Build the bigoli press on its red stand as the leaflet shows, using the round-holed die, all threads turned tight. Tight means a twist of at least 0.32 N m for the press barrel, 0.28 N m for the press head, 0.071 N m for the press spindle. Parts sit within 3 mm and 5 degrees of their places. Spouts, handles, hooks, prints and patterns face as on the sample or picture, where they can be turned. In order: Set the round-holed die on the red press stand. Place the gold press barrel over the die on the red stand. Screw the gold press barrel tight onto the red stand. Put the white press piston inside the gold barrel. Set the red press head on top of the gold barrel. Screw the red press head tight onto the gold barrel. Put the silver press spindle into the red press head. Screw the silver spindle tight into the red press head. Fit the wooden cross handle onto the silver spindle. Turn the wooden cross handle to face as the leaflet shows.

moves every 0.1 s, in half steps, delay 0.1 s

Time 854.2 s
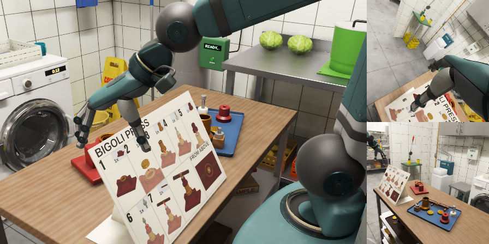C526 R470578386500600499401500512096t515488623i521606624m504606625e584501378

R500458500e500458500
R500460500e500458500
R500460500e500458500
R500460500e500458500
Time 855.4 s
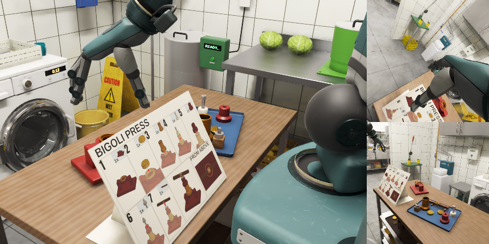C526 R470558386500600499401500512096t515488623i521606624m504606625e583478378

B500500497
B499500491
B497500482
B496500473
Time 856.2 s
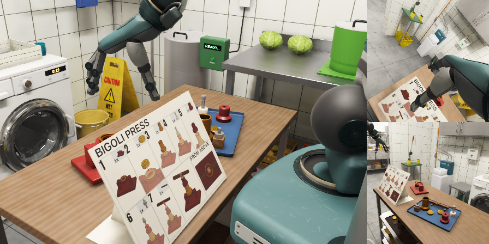C526 R476558400500600499403500526096t515488623i521606624m504606625e586478375

B491500439
B490501433
R500500502 B489501428
B489501424
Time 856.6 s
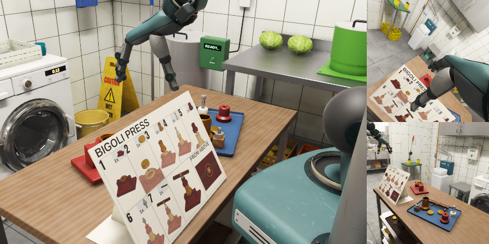C526 R485558413500600499409500542096t515488623i521606624m504606625e589478371

B489501421
R500500502 B488501419
B487501416
B487501415
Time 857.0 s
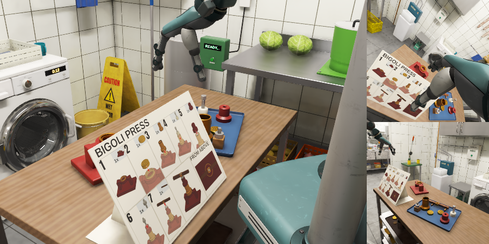C526 R501558430500600500421500562096t515488623i521606624m504606625e593478365

B487501414
B487501415
B487501416
B488501418
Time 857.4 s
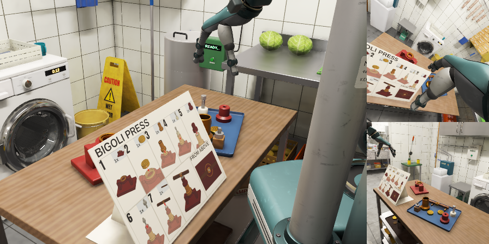C526 R523558443500600500439500580096t515488623i521606624m504606625e595478357

B488501421
B489501425
B489501429
B490501434
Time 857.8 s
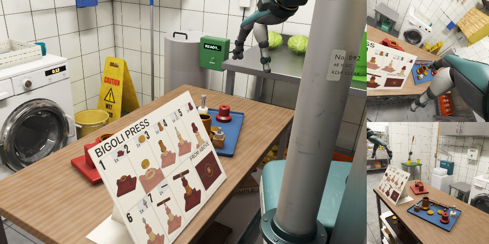C526 R544558450500600500459500591096t515488623i521606624m504606625e595478350

B491501440
B492501446
B493501452
B494501459
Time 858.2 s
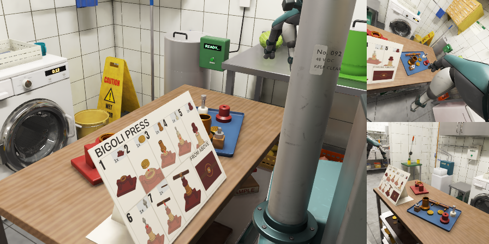C526 R561558452499600500476500597096t515488623i521606624m504606625e593478344

R500500500 B495501467
B496501474
B498501482
R498500499 B499501490
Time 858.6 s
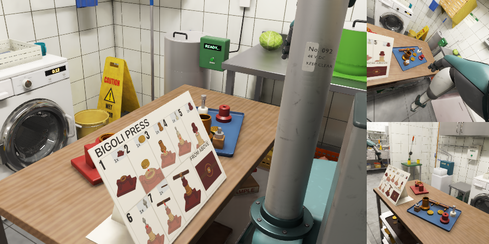C526 R570558452499600500485500599096t515488623i521606624m504606625e592478341

B502500497
B511501500
B524501501
B536500498
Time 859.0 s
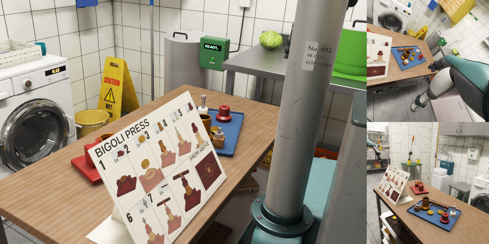C526 R571558453499600500485500599096t515488623i521606624m504606625e593478342

B547500494
B555500496
B561500498
R500500503 B565500498
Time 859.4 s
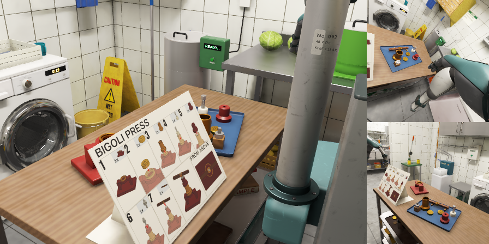C526 R581558473499600500485500599096t515488623i521606624m504606625e601478359

B566500498
B565500498
B560500498
B554499499
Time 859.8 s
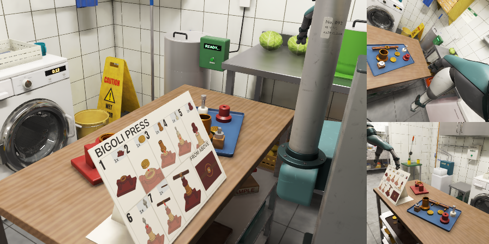C526 R593558498499600500485500599096t515488623i521606624m504606625e613478384

B545499499
B534499500
B522500501
B510500501
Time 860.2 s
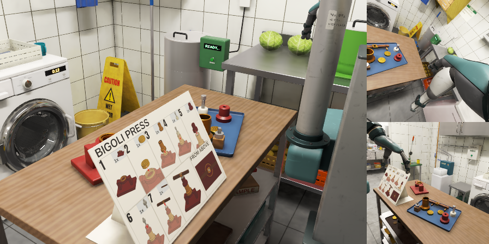C526 R601558514499600500486500599096t515488623i521606624m504606625e622478401

B502500504
B500500511
B501500521
B502500529
